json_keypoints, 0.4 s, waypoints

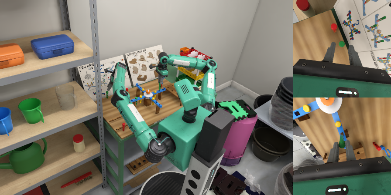R 516 -285 201, 0 0 -100, 94 -33 0, 17. L 799 7 123, 30 34 -89, 76 -65 1, 34. Base. Camera -418 921 1166, 53 -60 -60, -71 -70 7
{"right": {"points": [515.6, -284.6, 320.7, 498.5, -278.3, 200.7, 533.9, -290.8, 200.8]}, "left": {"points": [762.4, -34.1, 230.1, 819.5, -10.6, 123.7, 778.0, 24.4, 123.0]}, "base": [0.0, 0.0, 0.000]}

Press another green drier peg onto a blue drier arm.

{"right": {"points": [516.9, -284.8, 305.4, 508.1, -281.8, 185.3, 527.7, -287.8, 185.5]}, "left": {"points": [762.7, -34.1, 229.2, 819.9, -10.7, 122.9, 778.4, 24.3, 122.1]}, "base": [0.1, -0.1, 0.000]}
